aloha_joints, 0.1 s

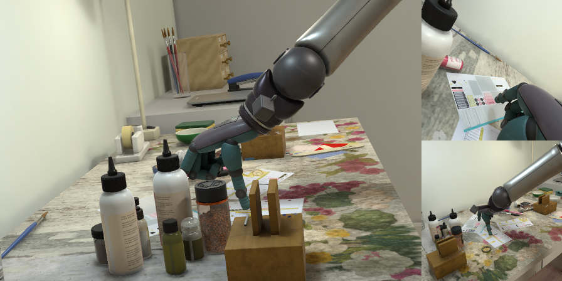R joints -58 73 42 71 60 -29 -88, 177 707 29, 7 20 -98, 29 93 21, 72, tips 15 -12 123, 15 106 124, 6 43 74, -10 40 66, -22 39 59. Torso joints 645. Camera -756 688 300, 98 1 -19, -1 -99 -12
[-1.014, 1.271, 0.728, 1.247, 1.042, -0.506, -1.542, 0.75, 0.015, -0.012, 0.123, 0.015, 0.106, 0.124, 0.006, 0.043, 0.074, -0.010, 0.040, 0.066, -0.022, 0.039, 0.059, 0.645]

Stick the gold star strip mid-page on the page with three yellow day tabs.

[-1.015, 1.288, 0.729, 1.244, 0.983, -0.514, -1.490, 0.74, 0.015, -0.012, 0.123, 0.015, 0.106, 0.124, 0.006, 0.043, 0.074, -0.010, 0.040, 0.066, -0.022, 0.039, 0.059, 0.645]
